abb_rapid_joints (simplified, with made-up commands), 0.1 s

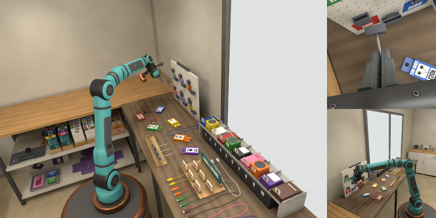R joints -43 12 84 -26 68 -121, 695 467 1011, 49 -9 -87, -18 -98 1, 3. Camera 97 -1264 1759, 28 83 -48, 92 -37 -11
MoveAbsJ [-42.9,11.6,83.6,-25.6,68.0,-120.6], v10, fine, tool0;
g_MoveTo 3.1;

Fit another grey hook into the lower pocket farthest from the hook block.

MoveAbsJ [-40.8,14.9,81.7,-22.6,62.0,-129.8], v300, fine, tool0;
g_MoveTo 0.1;
